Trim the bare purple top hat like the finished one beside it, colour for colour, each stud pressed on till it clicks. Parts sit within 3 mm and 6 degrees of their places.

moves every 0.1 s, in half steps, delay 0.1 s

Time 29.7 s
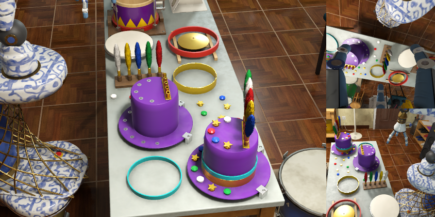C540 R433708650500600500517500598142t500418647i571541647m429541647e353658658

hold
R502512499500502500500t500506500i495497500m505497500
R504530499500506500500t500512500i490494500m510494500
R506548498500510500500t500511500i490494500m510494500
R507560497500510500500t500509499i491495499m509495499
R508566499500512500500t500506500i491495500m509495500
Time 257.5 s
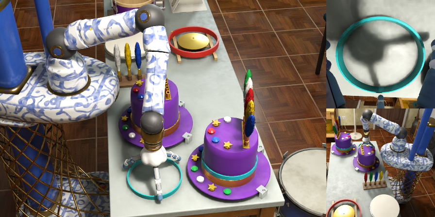C540 R489815534500600501594500466142t500391627i595555629m406554630e489691587

hold
Rt500503503i497498502m503498502
Rt500509507i492495505m505497503
Rt500510509i490494507m505497503
Rt500505504i495497503m505497503
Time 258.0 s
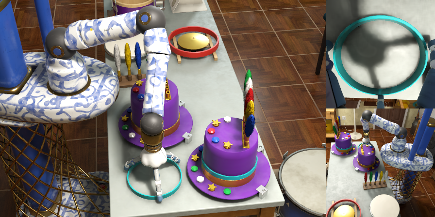C540 R489816534500600501594500466142t500394630i592553631m409553632e489691587

Rt500501500i499500501m501499501
Rt500503501i496498503m505497503
Rt500507504i491495506m508495506
Rt500507505i489494508m510494507
Rt500507504i490494507
hold
Rm509495506
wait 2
R501482502
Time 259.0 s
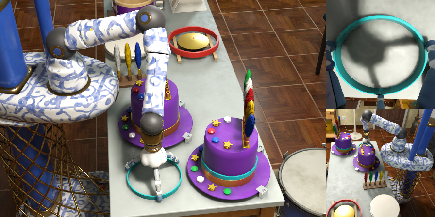C540 R489815534500600501594500466142t500398633i588551634m412550634e489691587

R501460502
R501438508498502501500
R501422514498504501500
R506410526500508500500e476442554
R508406536503512501500e473442564
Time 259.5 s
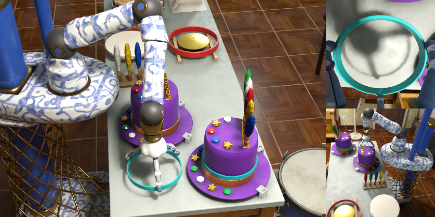C540 R489803535500600499594500465142t500398633i588551634m412550634e486682592

R506406543501514502500e467444569
R507406546501514502500e460444569
R507408551500514500500e454448569
R507410555500514500500e450452569
R506414560501514502500e445456569
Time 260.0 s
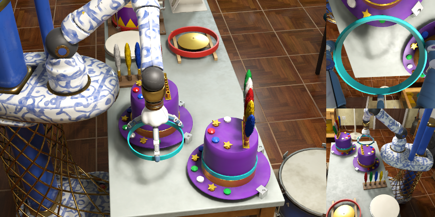C540 R491781545500600500589500455142t500398633i588551634m412550634e476667610

R505420567501514502500e443462569
R502430577503516501500e440468573
R499444586503516501500e437476574
R498466595501514502500e438486573
R494484601500512500500e441494575
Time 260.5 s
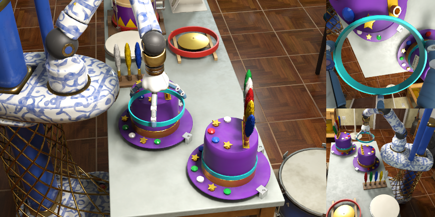C540 R492759565500600500581500442142t500398633i588551634m412550634e460657629

R491494604500512500500e440500573
R491498604501512502500e439506569
R492496600503510501500e439510563
R491496592502508499500
R491508566500506500500
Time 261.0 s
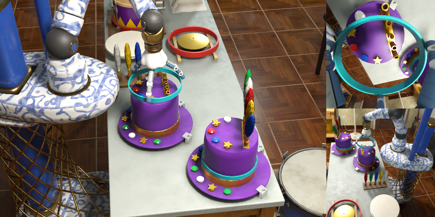C540 R490756592500600500575500433142t500399633i588551634m412550634e443657648

R496518538
R499514513503502501500
hold
hold
hold
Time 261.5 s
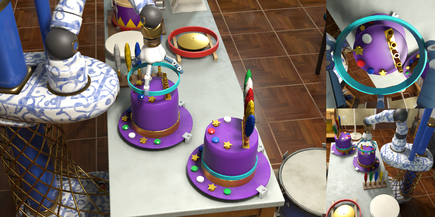C540 R489759602500600500572500431142t500399633i588551634m412550634e438659654

R502518499
R502536499
R499544498
R499544498t500507504i492494506m510496506
R499542498e527516502
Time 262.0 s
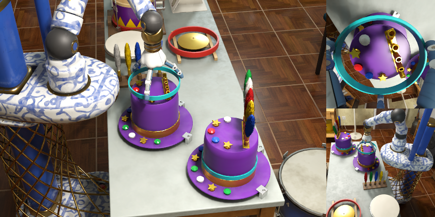C540 R489765602500600500572500431142t500399633i588551634m412550634e442660653

R500538500
R500534500
R500530500
R501518504
R502506510502500499500t500505503i493496505m506496504
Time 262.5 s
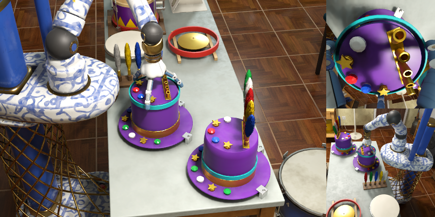C540 R489775602500600500572500431142t500399633i589550634m413551634e448664653

R503496512512498497500t500502501i498499502m502499502
R502492510522500496500t500499500i501500500m499500500
R502488506531500492500t500497498i503502498m500500501
R500484500535500491500t500496497i504502497m500500501e527470432
R498484494536500492500m501500500
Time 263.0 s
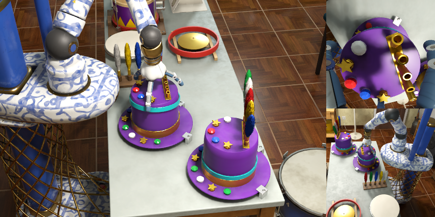C540 R490775604503599514573507432142t500399633i589550634m409554632e451660645

R498488490536500492500i502501498m502499501
R497492488536500492500t500499499m503498502
R497496486536500492500
R497502486537500490500m502498502
R496508484537500490500
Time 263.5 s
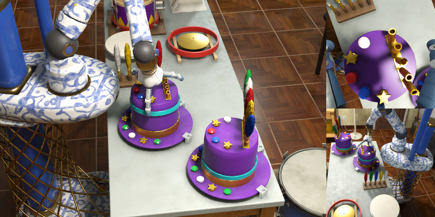C540 R489772602510589544574523437142t500396631i592552632m409554631e461657627

R495510483536500492500m503497502e566544427
R495512481536500492500
R494516479538500492500m503498502
R493518477538500492500m503498502
R493522477538500492500
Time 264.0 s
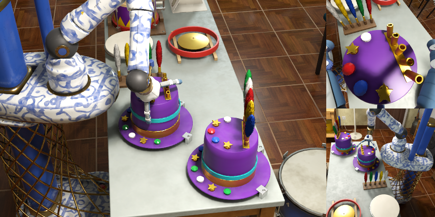C540 R488774598517570570576536446142t500396630i592552632m410553632e477667606

R493526477536500492500
R494526479532500494500m502499502
R493524483528502494500e522568436
R496516491517502495500
hold
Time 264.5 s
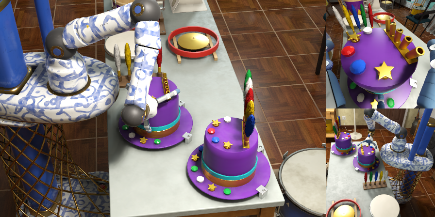C540 R487779592521546587579544458142t500396630i592552632m409554632e486685585

hold
hold
R497492493499498503500e489484489
R495476483496498501500e478462481
R492452480491500504500m501500500
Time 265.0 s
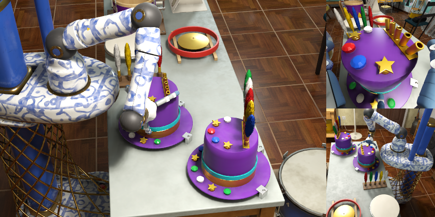C540 R487779591521544587579545458142t500396630i592552632m410553633e486685582

R493430483485500506500t500501502i497499502m501498501
R495426491485500506500t500507506i492496506m505496504
R495428498487500505500t500511509i489494508m509494507
R494432500491500504500t500513510i490495508m509495507e452436542
R493432509491502505500t500511508i491495507m509495507e448440544
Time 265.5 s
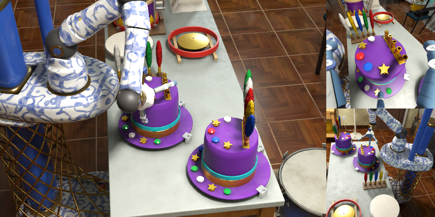C540 R485765587520553582577543453142t500399634i587550635m414550636e475666588

R494436524491502505500t500511507i490494507m510494507e441438551
R495444536488502507500t500510505i488493506m511493506
R496458551486502508500t500509503i488493504m511493504
R496470562484504508500t500507502i490495502m510494502
R498482565485504510500t500505500i491495500m510494500
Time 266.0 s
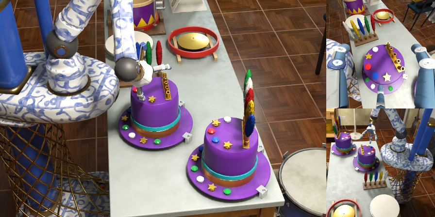C540 R483748594518564575574541446142t500418646i570540646m430540646e457649602

R498488567485504510500t500504500i490494500m510494500
R499494569484504508500t500505500i490494500m509495500e398464508
R497498570483504507500t500509500i489494500m510494500e400470485
R497500570485504506500t500510500i489494500m510494500e407478461
R499502569486504508500t500510500i489494500m510495500e423488446
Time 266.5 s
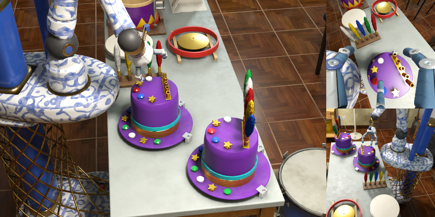C540 R483746612515576563568538437117t500428647i555531647m445532647e430638607

R501506568486504508500t500509500i489494500m510494500
R501508568485506506500t500508500i489494500m510494500
R499508569485506506500t500509500i490494500m510494500
R499506569485506506500t500509500i490494500m510494500
R501508568483504507500t500510500i490494500m511494500
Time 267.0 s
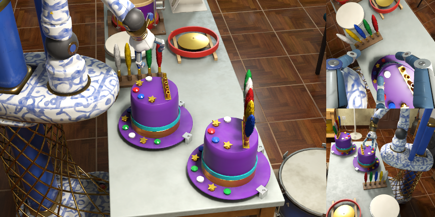C540 R483747628513584553563534430086t500441647i540524647m458524647e418637598

R503508568484506508500t500510500i490494500m511494500
R504510569486506508500t500511500i496497500m506497500
R504508569485506506500t500512500i496497500m505497500
R505508569483506507500t500512500i497498500m503498500
R505510569483506507500t500513500
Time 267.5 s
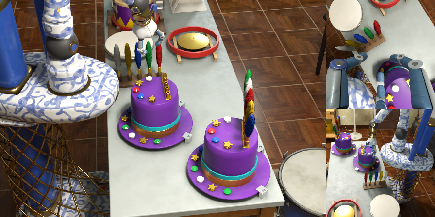C540 R483750646509592539558527423057t500457647i528516647m472516647e421637607

R509510567483506507500t500503499i494497499m506496498
R513508566481508505500t500502500i499500500m501499500e512518581
R517510566479508506500t500502500e510524593
R522510567479508506500t500504500e512534596
R527514563477508507500m499501500
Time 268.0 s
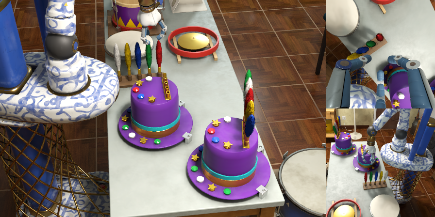C540 R486753664505598521552515416042t500467647i524514646m476513646e425641628

R529516557477508507500
R525522546483508505500
R516526530490506502500
R507518512496502500500
R501506504
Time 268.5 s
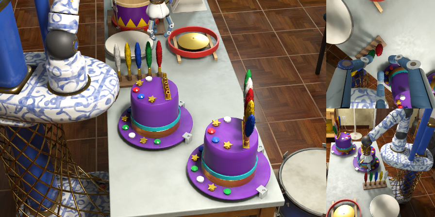C540 R492757678500600501545501411042t500471647i525515646m475514647e430653649

hold
hold
hold
hold
R499516498
R500534500
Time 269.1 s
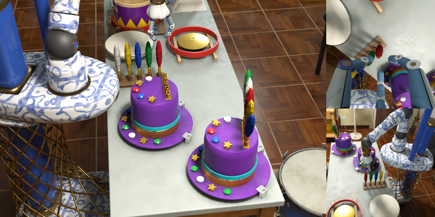C540 R493759679500600500544500410042t500471647i525515646m475514647e430653650

R500550500
R499560498
R499564498
R500562500
R500550500500500500500
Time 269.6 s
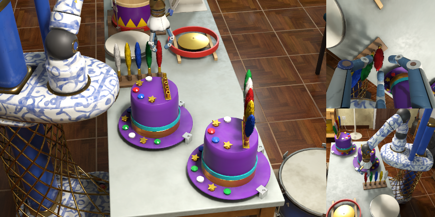C540 R493774679500600500544500410042t500471647i525515646m475514647e434658655

R500536500
R500520500
hold
hold
Rt500503500i498499500m502499500
Rt500508500i493496500m507496500
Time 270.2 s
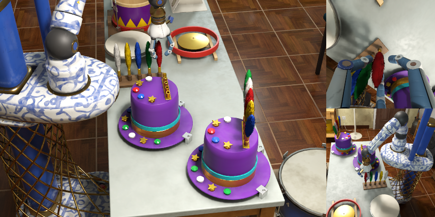C540 R493781679500600500544500410042t500471647i525515646m475514647e437662658

Rt500512500i490494500m510494500
Rt500506500i495497500m505497500
Rt500505499i494497498m506497498
Rt500508496i489494494m511494494
Rt500513494i484490491m517490491
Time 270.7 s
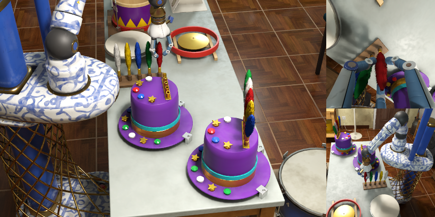C540 R493781679500600500544500410024t500481647i517510646m482510646e437662658

Rm515491492
hold
Ri485492493
hold
hold
R499480498
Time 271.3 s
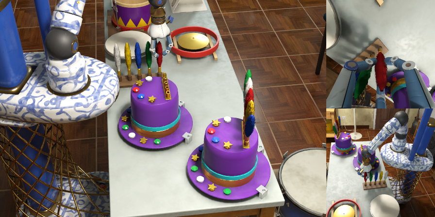C540 R493781679500600500544500410021t500482646i516509646m484509646e437662658

R499458498
R501440497500498500500
R501430491500496500500
R503422469500488500500
R504420445500476500500
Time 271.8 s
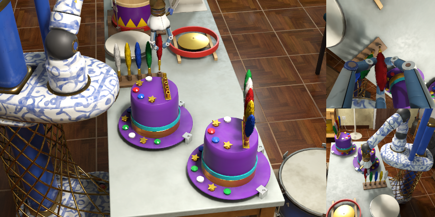C540 R493769678500600500546500411021t500482646i516509646m484509646e433656653

R510432425498468501500e489458438
R510444415498464501500e491464439
R511452412498462501500
R510452410498462501500
R510452410498462501500
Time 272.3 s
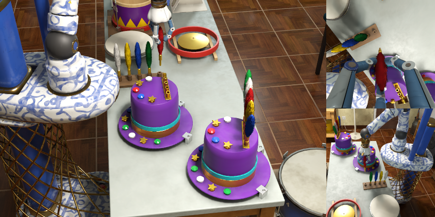C540 R495752659500600501568500427021t500482646i516509646m484509646e430645636

R510452410500462500500
R510452410498462501500
R510450410498462501500
R510450410498462501500
R510452410498462501500
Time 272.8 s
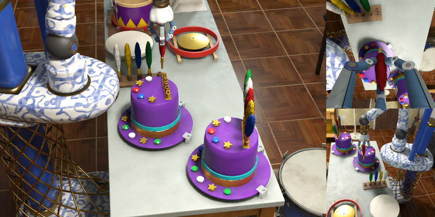C540 R497739635500600501589500455021t500482646i516509646m484509646e427639618

R510452410498462501500
R511452412498462501500
R510458415498464501500
R510468421500466500500
R507492441499476498500
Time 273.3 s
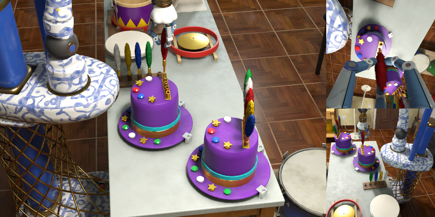C540 R499728614500600501599500485021t500482646i516509646m484509646e423637607

R504514466497486499500
R501516487
R501506497
R500500500500500500500
hold
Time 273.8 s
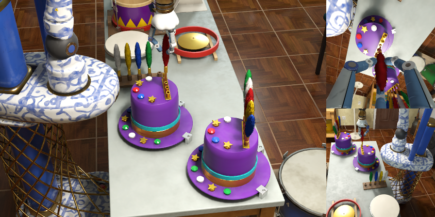C540 R500728603500600500600500501021t500482646i516509646m484509646e424637606

hold
R501508502
R503518501
R503522501
R501520502
R500522500
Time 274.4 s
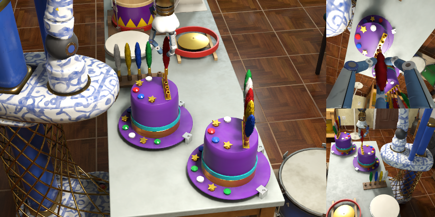C540 R501730604500600500600500501021t500482646i516509646m484509646e426637608

R498526501
R500528500t500512494i486491492m513491493
R500526500e512504519
R500516500
hold
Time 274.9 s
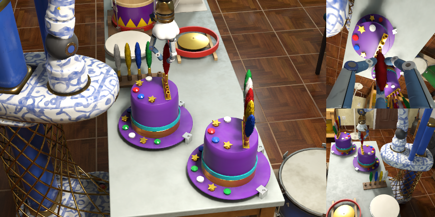C540 R501737604500600500600500501021t500482646i516509646m484509646e428638611

hold
hold
R500502500
R500504500t500509496i489493494m510494495
Rt500503499i496498499m504498499
Rt500499500i501500500m499500500
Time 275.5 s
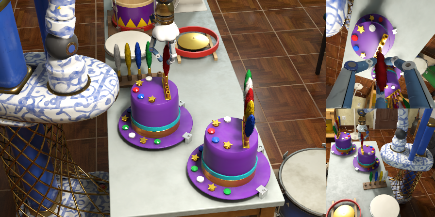C540 R501738604500600500600500501022t500481646i517509646m483509646e429638612

R500502500t500499500i501501500m499501500
Rt500498500i502501500m498501500
Rt500498500i502501500m498501500
Rt500494500i505503500m495503500
Rt500493500i506504500m494504500
Rt500494500
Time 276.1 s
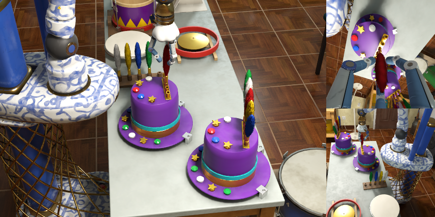C540 R501739604500600500600500501032t500476646i521512646m479512646e429638612

Rt500496500
hold
R500498500
R500492500
R500476500
R500458500
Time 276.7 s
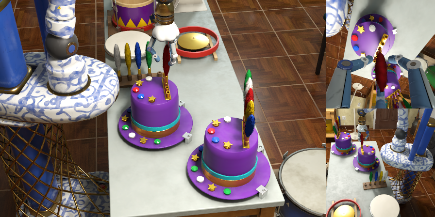C540 R501738604500600500600500501041t500471646i525514646m475514646e429638611

R499436498
R499422503
R495420519500506500500
R489434539501514502500
R482476565501524502500
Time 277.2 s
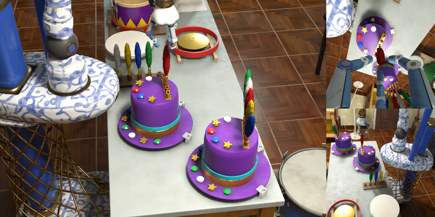C540 R500721605500600500600500499042t500471646i525514646m475514646e422637604

R478520586501532502500
R477544595500534500500
R477550595500534500500
R476552593500532500500
R475556591503530501500
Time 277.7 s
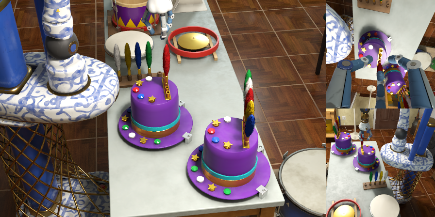C540 R496724624500600500597500475042t500471646i525514646m475514646e421637606

R477558589503528501500
R478560588502526499500
R478560588502524499500
R478558588502522499500e512516568
R477556589502520499500
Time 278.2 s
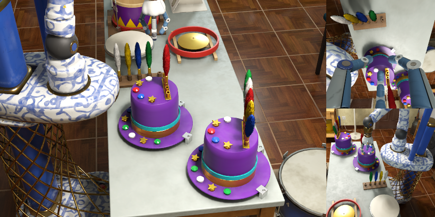C540 R489740650500600500586500449042t500471646i525514646m475514646e425639619

R477554590502518499500
R477550589502514499500
R478546582502508499500
R484540558502504499500
R492534533502502499500
